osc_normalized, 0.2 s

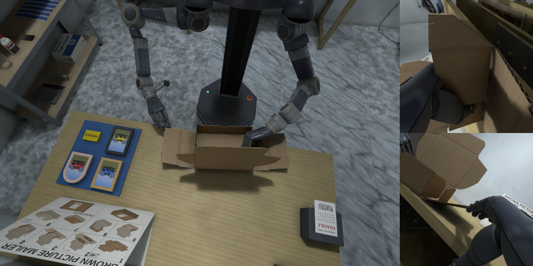R 532 -286 816, 58 44 -68, 54 41 73, 96, tips 15 -11 123, 21 104 125, 4 104 125, -12 106 122, -27 101 104. L 614 123 834, 79 -2 -61, 3 100 0, 0, tips 15 -38 124, 22 -51 126, 4 -51 124, -13 -47 122, -28 -49 109. Base. Camera 898 -29 1668, -38 -9 -92, -19 98 -2

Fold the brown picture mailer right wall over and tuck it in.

[0.090, 0.078, 0.146, 0.009, -0.018, 0.194, -0.98, 0.000, 0.017, 0.010, 0.000, -0.011, 0.002, -0.003, -0.009, 0.000, 0.000, -0.018, -0.001, 0.001, -0.004, 0.008, 0.000, 0.000, 0.000, 0.000, 0.000, 0.000, 1.00, 0.000, 0.000, 0.000, 0.000, 0.000, 0.000, 0.000, 0.000, 0.000, 0.000, 0.000, 0.000, 0.000, 0.000, 0.000, 0.000, 0.000, 0.000]
